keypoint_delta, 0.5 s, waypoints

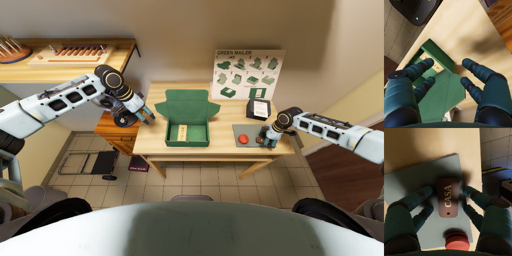R 402 641 318, 0 100 0, -24 0 -97, 49, tips 19 -33 131, 19 32 131, -19 36 131, -19 -35 131. L -212 477 361, 24 97 2, -68 16 71, 44, tips 19 30 131, 19 -30 131, -19 -30 131, -19 31 131. Base. Head 0 58. Camera 1524, 0 85 53, 100 0 0

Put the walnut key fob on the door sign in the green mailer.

R499502500497499485504499514t500508500i500494501m500499500r500501501 L500500500498501504504499497t500500500i500500500m500500500r500500500 B500500500
